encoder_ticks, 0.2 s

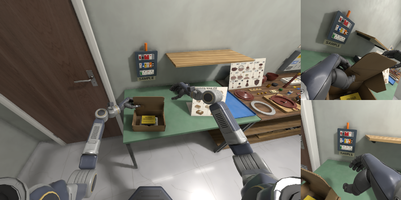R joints 48 50 -56 90 62 -51 21, 620 -145 255, 25 61 -75, 94 4 35, 50, tips 15 14 124, 21 80 125, 4 79 125, -12 80 121, -27 82 110. L joints 28 27 -27 74 86 -55 -6, 596 77 176, 5 -94 -33, -98 2 -21, 3, tips 15 -40 123, 21 -57 124, 5 -59 124, -12 -61 123, -27 -62 109. Torso joints 582. Base. Head 0 43. Camera 116 -1 669, 73 0 -68, 0 -100 0
2589,2615,1415,3076,2752,1469,2283,50,15,14,124,21,80,125,4,79,125,-12,80,121,-27,82,110,2369,2352,1739,2892,3027,1428,1984,3,15,-40,123,21,-57,124,5,-59,124,-12,-61,123,-27,-62,109,582,0,0,2048,2047,2536

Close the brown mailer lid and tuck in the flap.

2518,2680,1394,3117,2588,1387,2454,50,15,14,124,21,80,125,4,79,125,-12,80,121,-27,82,110,2368,2349,1736,2887,3021,1428,1994,0,19,-66,110,20,-47,120,5,-53,122,-12,-54,121,-30,-58,109,581,0,0,2048,2047,2536
